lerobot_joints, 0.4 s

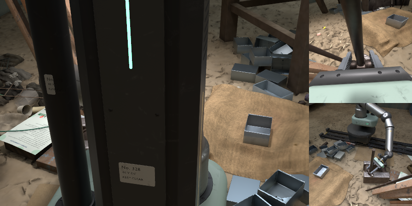R joints -61 96 -45 56 -24 46 -59, 666 277 194, 67 -60 -44, -66 -75 0, 49. Torso joints 28. Base. Camera -545 -113 951, 84 20 -51, 23 -97 -2
{"j1.pos": -61.4, "j2.pos": 96.2, "j3.pos": -45.2, "j4.pos": 55.5, "j5.pos": -23.6, "j6.pos": 46.2, "j7.pos": -59.0, "grip.pos": 45, "t1.pos": 28.3, "forward.pos": 0.0, "left.pos": 0.0, "turn_left.pos": 0.0}

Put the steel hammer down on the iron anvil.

{"j1.pos": -61.4, "j2.pos": 96.2, "j3.pos": -45.2, "j4.pos": 55.5, "j5.pos": -23.6, "j6.pos": 46.2, "j7.pos": -59.0, "grip.pos": 8, "t1.pos": 28.2, "forward.pos": 0.0, "left.pos": 0.1, "turn_left.pos": 0.0}
